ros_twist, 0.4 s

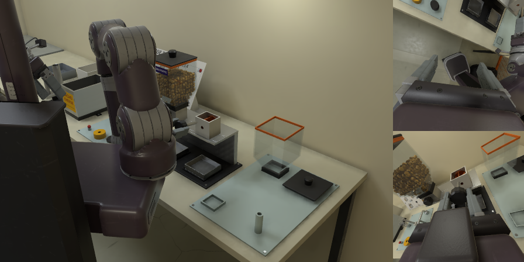R 391 -205 226, 82 -53 -24, -58 -76 -30, 39. L 367 191 338, 18 -40 -90, -49 -83 27, 94. Base. Camera -637 -394 792, 87 11 -49, 12 -99 -2

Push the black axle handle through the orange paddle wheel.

right_twist: {linear: {x: 0.029, y: -0.001, z: -0.097}, angular: {x: -0.35, y: -0.30, z: -0.17}}
right_gripper: {position: 0.029}
left_twist: {linear: {x: 0.002, y: 0.002, z: -0.001}, angular: {x: 0.00, y: 0.00, z: 0.00}}
left_gripper: {position: 0.094}
cmd_vel: {linear: {x: 0.000, y: 0.000}, angular: {z: 0.000}}
